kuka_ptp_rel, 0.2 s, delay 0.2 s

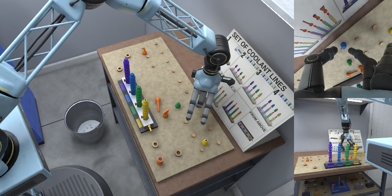R joints -22 65 -46 83 50 56 104, 820 -78 70, -4 -2 -100, -78 -63 4, 32, tips 0 -29 176, 30 125 157, 0 26 178, -30 125 157. Torso joints 581. Base. Camera 298 -450 957, 30 47 -83, 84 -54 0

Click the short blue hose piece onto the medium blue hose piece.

PTP_REL {A1 0.13, A2 0.19, A3 0.18, A4 0.06, A5 0.11, A6 -0.27, A7 -0.14}
GRIP(31.8)
